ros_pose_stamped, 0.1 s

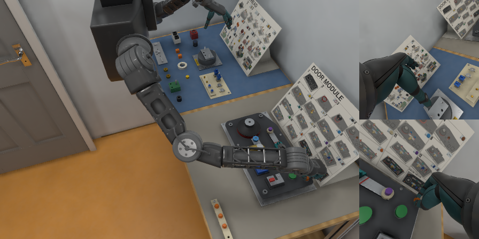R 627 -531 64, 2 -1 -100, 98 17 2, 1, tips 15 36 124, 16 58 126, 7 45 62, -10 43 56. L 417 252 254, 0 -1 -100, -98 20 0, 96, tips 15 12 123, 21 -106 124, 4 -106 125, -13 -107 122. Base. Camera 161 -1026 1097, 0 64 -77, 99 -10 -8
right_pose: {position: {x: 0.6267, y: -0.5306, z: 0.0637}, orientation: {x: 0.642, y: 0.766, z: 0.001, w: 0.012}}
right_gripper: {position: 0.0010}
right_thumb: {thumb_x: 0.0152, thumb_y: 0.0357, thumb_z: 0.1244}
right_index: {index_x: 0.0157, index_y: 0.0582, index_z: 0.1260}
right_middle: {middle_x: 0.0066, middle_y: 0.0451, middle_z: 0.0624}
right_ring: {ring_x: -0.0099, ring_y: 0.0430, ring_z: 0.0557}
left_pose: {position: {x: 0.4170, y: 0.2519, z: 0.2545}, orientation: {x: 0.633, y: -0.774, z: 0.003, w: 0.000}}
left_gripper: {position: 0.0960}
left_thumb: {thumb_x: 0.0150, thumb_y: 0.0121, thumb_z: 0.1231}
left_index: {index_x: 0.0210, index_y: -0.1057, index_z: 0.1242}
left_middle: {middle_x: 0.0040, middle_y: -0.1063, middle_z: 0.1253}
left_ring: {ring_x: -0.0125, ring_y: -0.1068, ring_z: 0.1216}
base: {forward: 0.0000, left: 0.0000, turn_left: 0.000}

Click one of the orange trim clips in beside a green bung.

right_pose: {position: {x: 0.6275, y: -0.5308, z: 0.0674}, orientation: {x: 0.642, y: 0.766, z: 0.001, w: 0.013}}
right_gripper: {position: 0.0036}
right_thumb: {thumb_x: 0.0152, thumb_y: 0.0327, thumb_z: 0.1244}
right_index: {index_x: 0.0156, index_y: 0.0614, index_z: 0.1261}
right_middle: {middle_x: 0.0066, middle_y: 0.0451, middle_z: 0.0623}
right_ring: {ring_x: -0.0099, ring_y: 0.0426, ring_z: 0.0559}
left_pose: {position: {x: 0.4173, y: 0.2517, z: 0.2541}, orientation: {x: 0.633, y: -0.774, z: 0.003, w: 0.000}}
base: {forward: -0.0002, left: 0.0000, turn_left: 0.000}
